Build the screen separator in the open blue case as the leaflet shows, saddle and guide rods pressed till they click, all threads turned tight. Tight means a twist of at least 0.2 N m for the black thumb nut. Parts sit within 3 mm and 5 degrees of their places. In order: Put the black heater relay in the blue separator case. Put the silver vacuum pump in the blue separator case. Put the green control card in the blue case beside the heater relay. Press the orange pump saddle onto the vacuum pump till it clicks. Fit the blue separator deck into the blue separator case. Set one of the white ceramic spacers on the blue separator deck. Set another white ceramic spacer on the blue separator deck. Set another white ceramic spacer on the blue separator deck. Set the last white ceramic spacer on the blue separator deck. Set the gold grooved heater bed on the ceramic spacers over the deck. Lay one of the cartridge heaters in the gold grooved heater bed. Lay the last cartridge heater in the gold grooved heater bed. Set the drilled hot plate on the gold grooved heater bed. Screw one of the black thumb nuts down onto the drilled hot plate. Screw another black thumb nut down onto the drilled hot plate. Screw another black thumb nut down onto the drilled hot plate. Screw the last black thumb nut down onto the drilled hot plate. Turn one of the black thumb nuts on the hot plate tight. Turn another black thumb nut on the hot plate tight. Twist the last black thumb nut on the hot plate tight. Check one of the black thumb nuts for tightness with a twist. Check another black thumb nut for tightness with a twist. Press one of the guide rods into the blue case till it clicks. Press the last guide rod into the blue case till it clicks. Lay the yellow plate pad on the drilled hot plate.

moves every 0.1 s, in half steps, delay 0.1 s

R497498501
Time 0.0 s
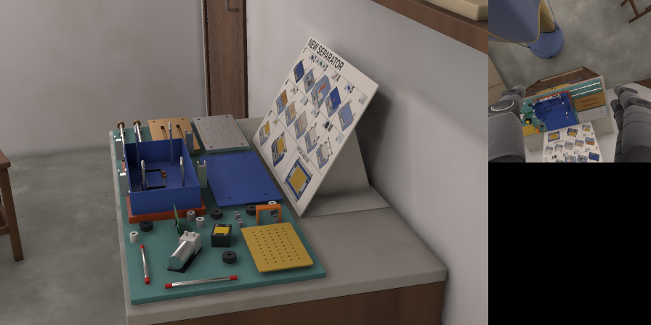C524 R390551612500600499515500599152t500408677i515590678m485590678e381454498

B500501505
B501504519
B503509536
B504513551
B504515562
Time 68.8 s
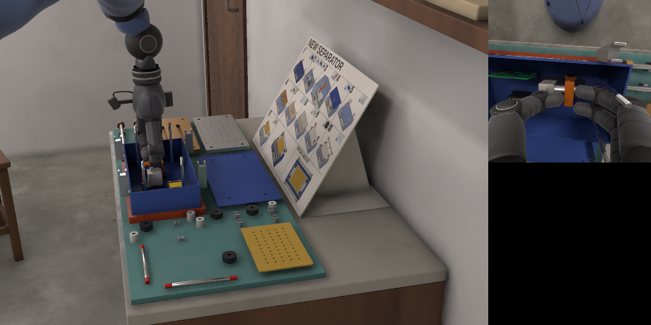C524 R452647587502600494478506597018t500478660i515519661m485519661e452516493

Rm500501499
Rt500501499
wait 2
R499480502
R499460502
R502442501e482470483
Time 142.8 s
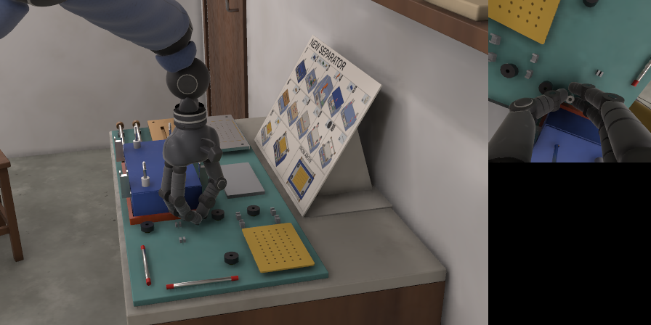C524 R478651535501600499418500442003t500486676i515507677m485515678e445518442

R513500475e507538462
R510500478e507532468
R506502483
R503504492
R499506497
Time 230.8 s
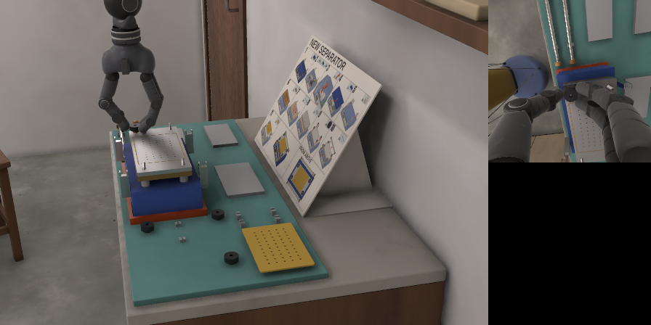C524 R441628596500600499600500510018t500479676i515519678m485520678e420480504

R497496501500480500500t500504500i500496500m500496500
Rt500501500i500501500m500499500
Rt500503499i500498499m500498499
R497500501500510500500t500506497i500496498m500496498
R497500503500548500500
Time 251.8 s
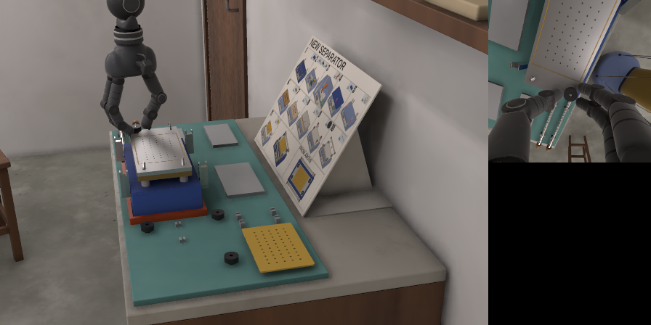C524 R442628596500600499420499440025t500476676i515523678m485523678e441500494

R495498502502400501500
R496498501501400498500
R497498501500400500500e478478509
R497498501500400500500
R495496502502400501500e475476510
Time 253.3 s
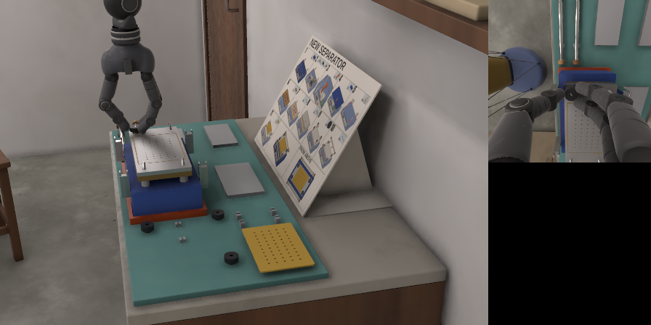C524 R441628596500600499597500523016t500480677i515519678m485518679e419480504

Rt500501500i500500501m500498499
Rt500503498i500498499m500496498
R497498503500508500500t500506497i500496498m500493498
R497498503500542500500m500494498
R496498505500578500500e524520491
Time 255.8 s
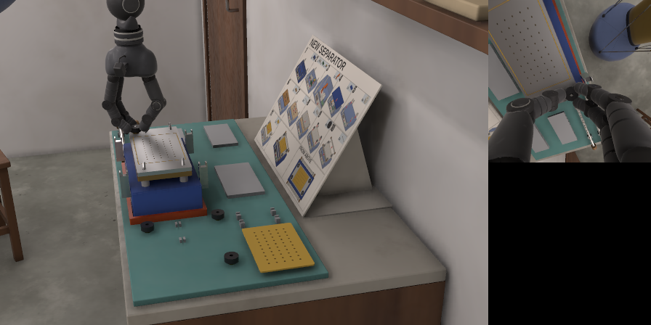C524 R442628596500600500405500531013t500482676i515517677m485517678e446506492

R496498501500600500500
R496498501500602500500e520528492
R496500501500602500500
R494498500500600500500e516524497
R496500501500600500500
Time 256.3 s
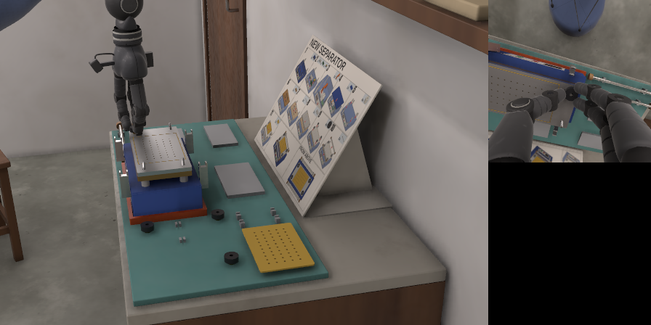C524 R442628596501600500466500594013t500482676i515517677m485517678e450512490

R495498502500600500500e515524499
R495498502500602500500t500504499i500498499m500496499
R495500502500602500500t500501500i500501500m500499500e515526501
R495498502498592499500t500499500i500502500m500502500
R497500503500556500500t500497499i500503500m500502499
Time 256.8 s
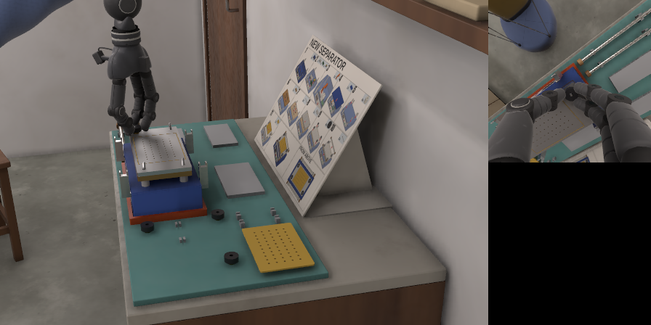C524 R441628596501600500553500585015t500481677i515517677m485518679e454518490

R497500501500520500500t500497499i500504500m500503499
hold
Rt500498500i500503500
R497494501t500499500e496494499
R497480503i500501500e480466497
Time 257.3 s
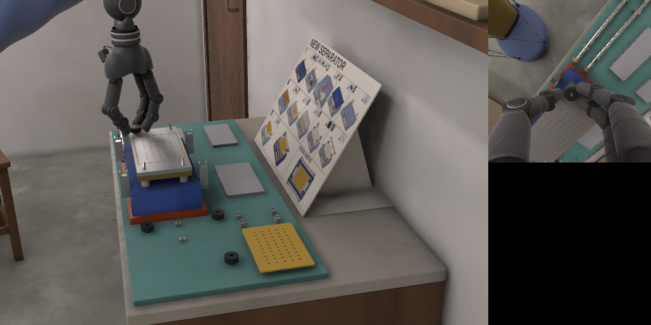C524 R441628596500600500566500575022t500477676i515522677m485522678e455520490

R498468499500496500500t500498500i500501500m500502500e468448493
R500468487500484500500i500501500e474458483
R505478474500468500500e486478468
R509492455500448500500e491488452
R511500443500434500500i500501500e490490442
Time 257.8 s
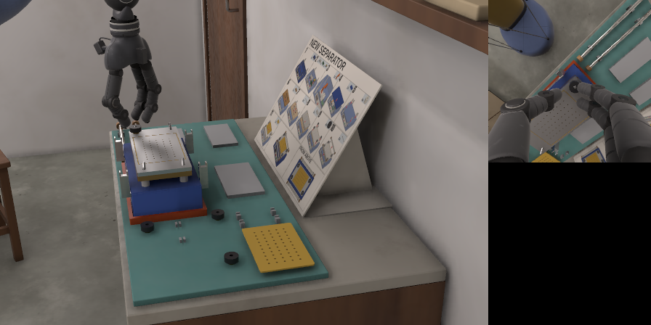C524 R442622592501600500553500585026t500475676i515523677m485524678e449511487

R511500438500426500500e490492437
R511502438499424502500e489494439
R513500439500426500500e489494439
R513500437498426499500e487494439
R511502438498424499500e487496439
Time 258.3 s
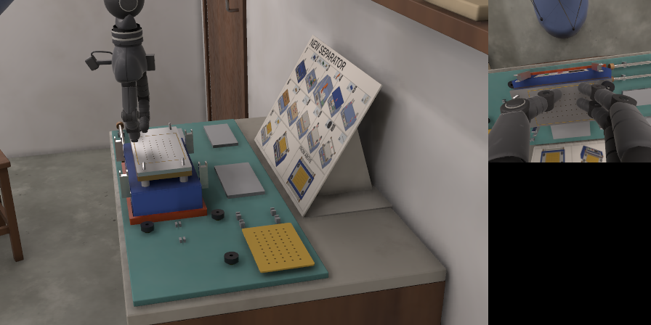C524 R445623575500600500489500599027t500475676i515524677m485524678e446508471

R511502438500424500500e483496439
R513500439500424500500e483496439
R511502436498424499500e482498441
R511502436498424499500e482500441
R511502436500426500500e478500440
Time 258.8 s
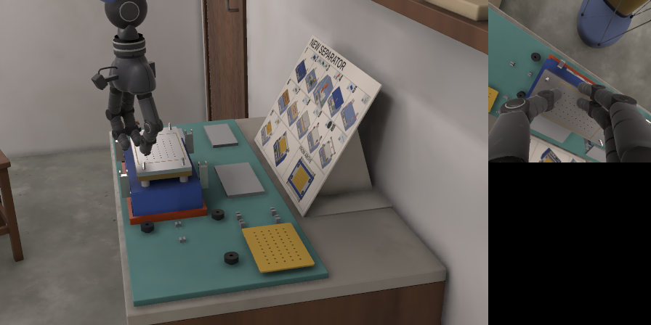C524 R449624558500600500428500569027t500475676i515524677m485524678e441506455

R511502438500426500500
R513504439498424499500
R513504439498424499500e481506445
R511510438500426500500e479508444
R511522438500426500500e485514446
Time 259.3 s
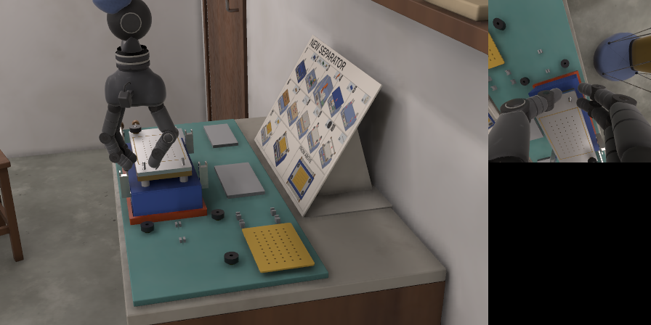C524 R453626541500600500400500508027t500475676i515524677m485524678e435507439

R511534444498432499500e494522456
R507552462499452497500e509530474
R500564481498474499500e521536488
R498568495500490500500e529538502
R497562501
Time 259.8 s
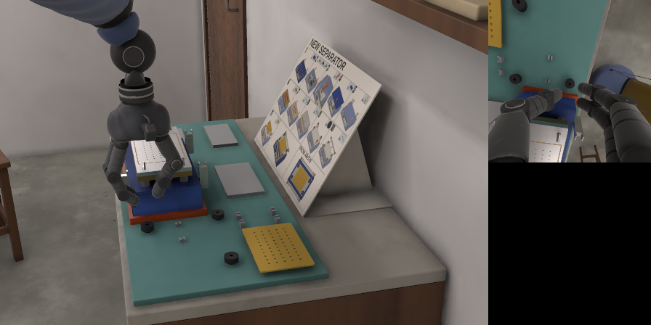C524 R455639530500600500406500465027t500475676i515524677m485524678e435512430

R497544501
R497528501
R497512501
hold
hold
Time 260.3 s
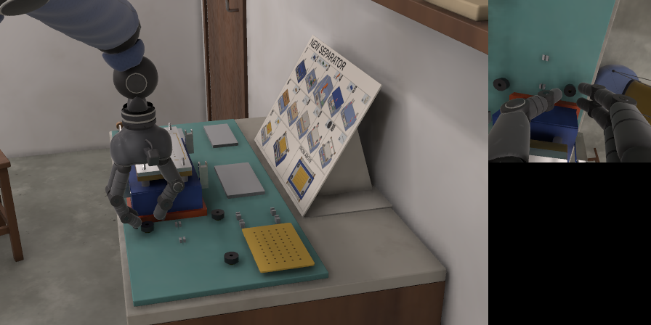C524 R455648530500600500406500465027t500475676i515524677m485524678e440518431

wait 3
R499496502
hold
hold
R497500501
R497508501499500497500
R497518501
R497522501
R497520501
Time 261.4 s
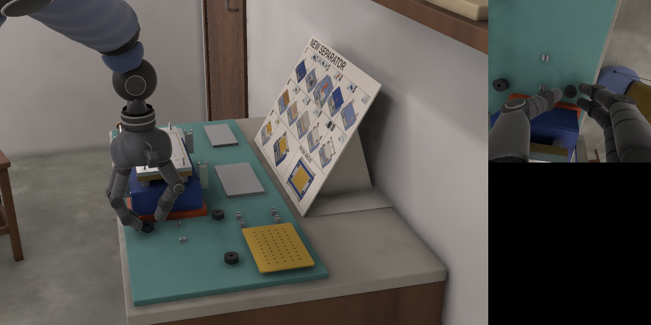C524 R455650530501600500406501465027t500475676i515524677m485524678e441519432

R497510501
hold
hold
Rt500504500i500496500m500496500
R499498502
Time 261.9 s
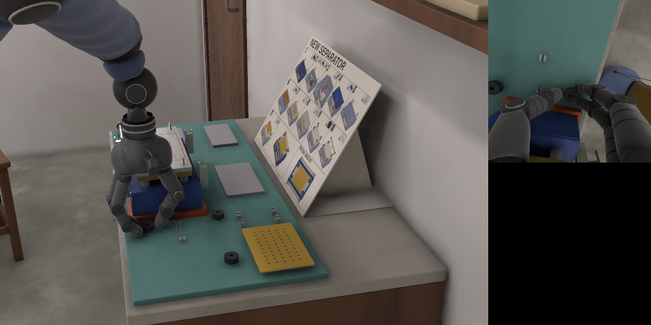C524 R455653530501600500406501465027t500475676i515524677m485524678e443521433

Rm500496500
Rt500504500i500496500m500496500
Rm500496500
Rt500504500i500496500m500496500
Rt500499500i500496500m500495500
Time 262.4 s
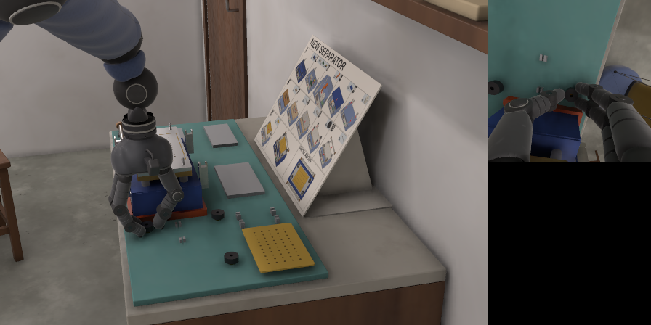C524 R455653530501600500406501465017t500480676i515519678m485519678e443521433

Rt500501500i500499500m500499500
Rt500505498i500498499m500496498
Rt500510496i500496498m500495497
Rt500510496i500495497m500494497
Ri500494498m500493498
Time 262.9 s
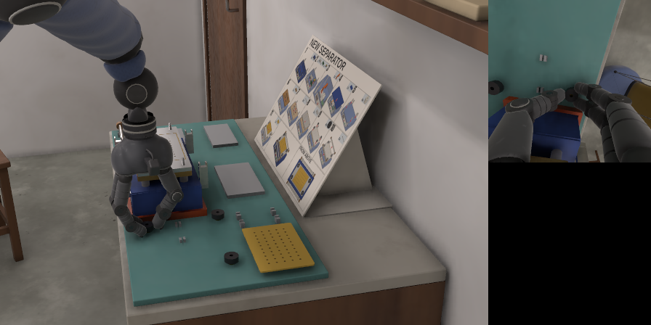C524 R455653530501600500406501465013t500482676i515518678m485518678e443521433

hold
hold
R497480501e491488497
R497460501e482478492
R497436501e473470486
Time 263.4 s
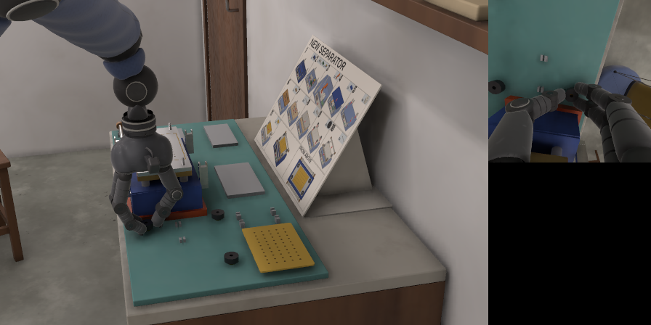C524 R455650530501600499406501465013t500482675i515517677m485518678e442520433

R497420503500498500500e467464486
R500404513500486500500e463454496
R501400528499470502500e467450510
R501416545499450502500e479454531
R501440558500434500500e492462548
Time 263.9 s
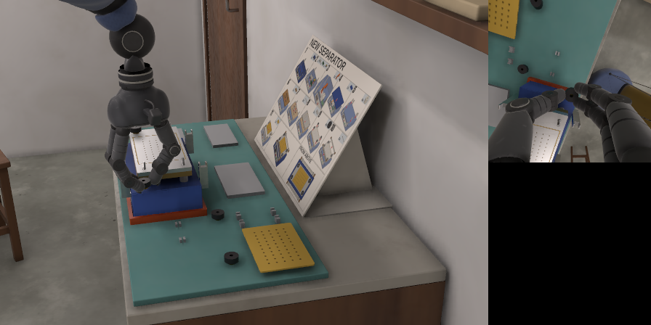C524 R455628534501600500413500451013t500482675i515517677m485518678e433508432

R503464565498426499500e503470558
R502478566500426500500e509478560
R501490566500426500500e511484559
R499494565500424500500e511486559
R501498566500424500500e511488561
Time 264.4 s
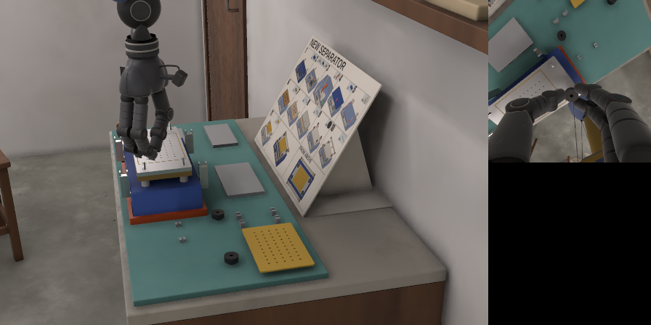C524 R456622550501600499462499408013t500482675i515517677m485518678e433500447

R501496566502424501500e509488560
R501496566502424501500e507488560
R501498566502424501500e504488561
R502498566502424501500
R501498566501424498500
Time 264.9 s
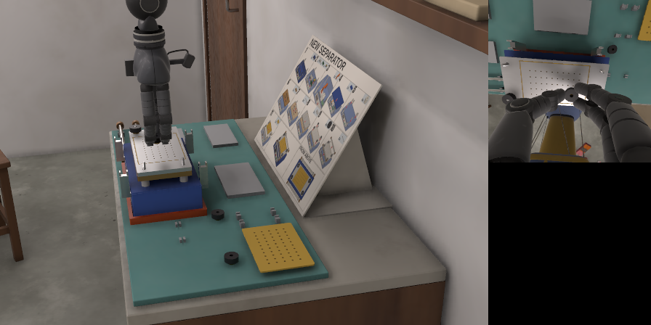C524 R457622567500600499530499405013t500482675i515517677m485518678e435495465

R501496566503424499500
R501496566502424501500e495488564
R501498566502424501500
R501498566501424498500
R501498566501424498500
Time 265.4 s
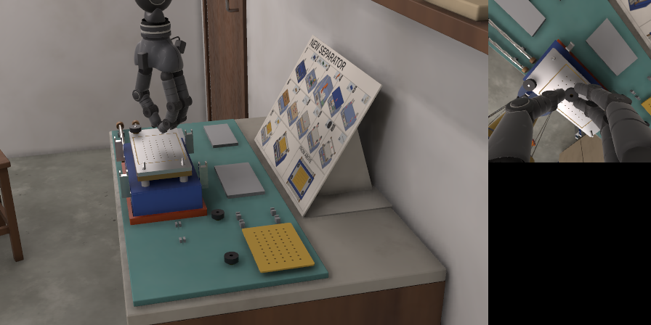C524 R458622584500600499584500446013t500482675i515517677m485518678e433491483

R501498564502426501500
R501498558502434501500
R500498549502444501500e486492552
R499500534500460500500e489494538
R497504520501478498500e499500521
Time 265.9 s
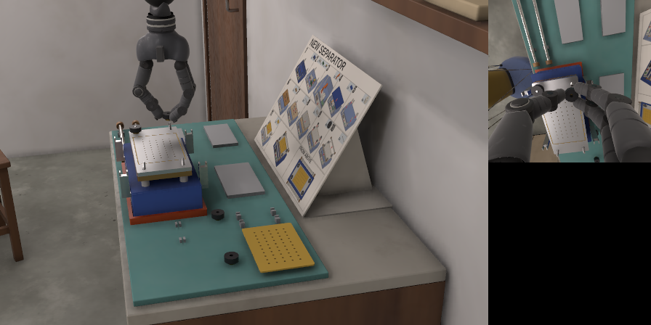C524 R459622599499600499600501503013t500482675i515517677m485518678e430488499

R499504508501492498500e504504506
hold
R497498501502500501500
hold
hold
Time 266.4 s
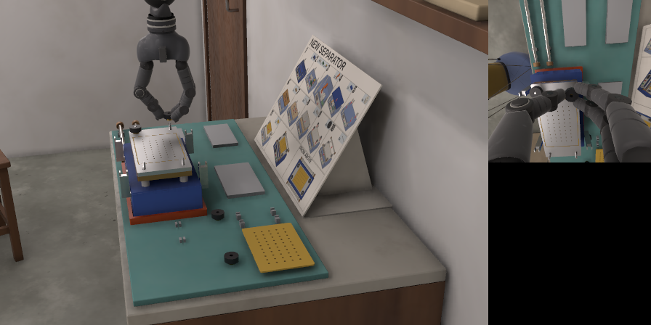C524 R459623600500600500600500509013t500482675i515517677m485518678e429488502

R497502503
R497504503
R497506503
R497506501
R497508501
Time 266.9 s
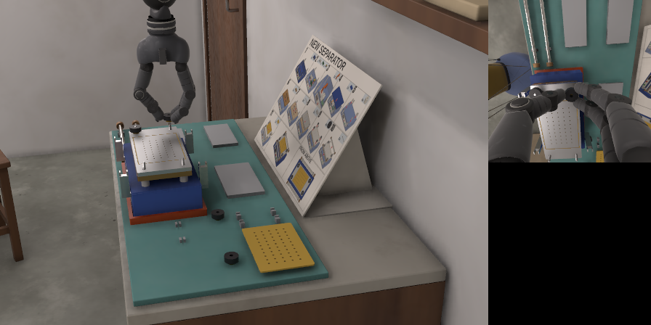C524 R459624601500600500600500509013t500482675i515517677m485518678e430489502

R497508501t500507498i500493498
R497508501
R497512501
R497498501
hold
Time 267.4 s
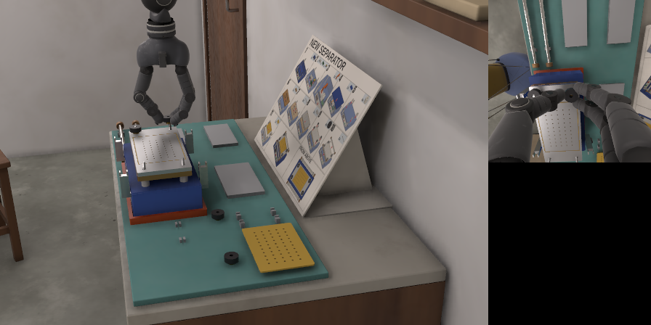C524 R459625601500600500600500509013t500481676i515516677m485516677e431490502

hold
R497498501
hold
hold
R499496502498500499500
hold
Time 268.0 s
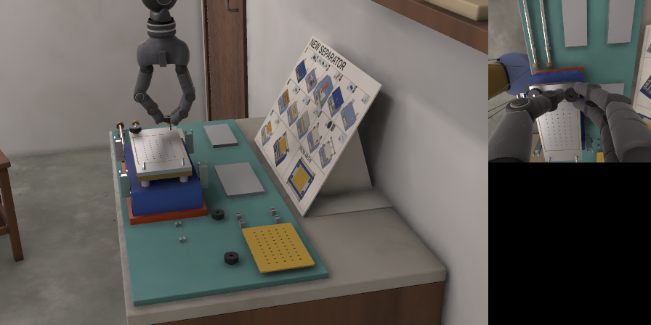C524 R459625601500600500600500509013t500482676i515517677m485517678e431490502

R499496502496500499500
R497500501
R497502503
hold
R497498501
